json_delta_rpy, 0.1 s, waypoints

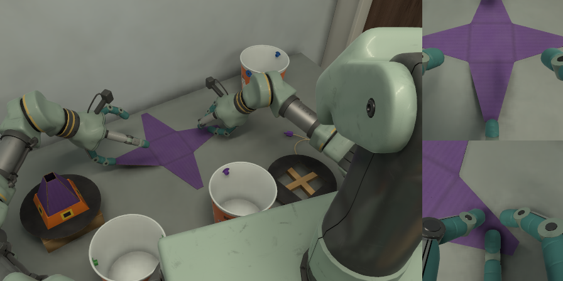R 685 -99 823, 46 45 -77, 33 -89 -32, 18, tips 0 -18 147, 15 9 146, -13 8 146. L 619 124 894, 18 -71 -68, -76 -54 36, 113, tips 0 63 146, 55 -32 146, -58 -34 147. Base. Camera -87 156 1594, 66 -23 -72, -31 -95 2

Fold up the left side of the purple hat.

{"right": {"position": {"x": -0.8, "y": -0.2, "z": -8.0}, "rotation": {"roll": 0.0, "pitch": 0.3, "yaw": 0.1}, "grip": 0.21, "thumb": {"thumb_x": 0.0, "thumb_y": -0.1, "thumb_z": 0.0}, "index": {"index_x": 0.3, "index_y": 0.3, "index_z": 0.4}, "middle": {"middle_x": -16.2, "middle_y": 8.4, "middle_z": 5.3}}, "left": {"position": {"x": 5.2, "y": -20.1, "z": 31.8}, "rotation": {"roll": -0.9, "pitch": 0.1, "yaw": 0.3}, "grip": 0.69, "thumb": {"thumb_x": 0.0, "thumb_y": 0.2, "thumb_z": 0.0}, "index": {"index_x": 0.3, "index_y": -0.3, "index_z": 0.0}, "middle": {"middle_x": 7.4, "middle_y": 3.6, "middle_z": 0.5}}}
